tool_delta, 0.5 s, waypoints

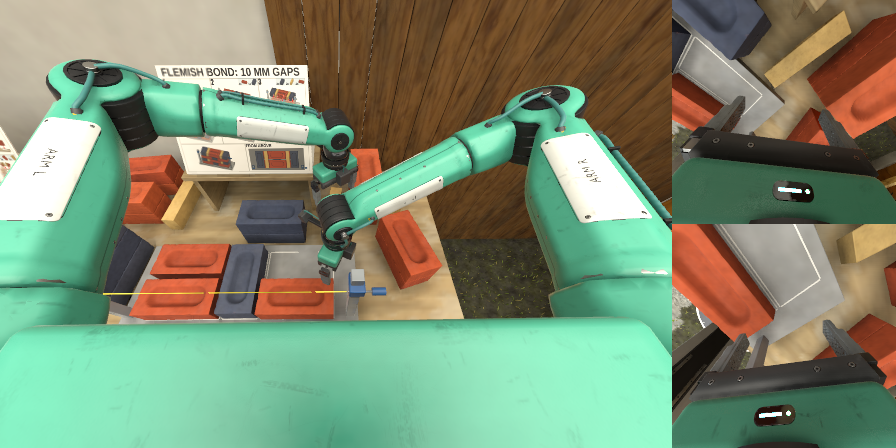R 0 570 257, -1 100 0, 41 1 91, 110. L -2 502 444, 0 100 0, 81 0 59, 110. Base. Head -1 56. Camera 735, 0 83 56, 100 0 0

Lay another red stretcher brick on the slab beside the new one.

R335576474499500568500 L411618509500500527500 B500500500
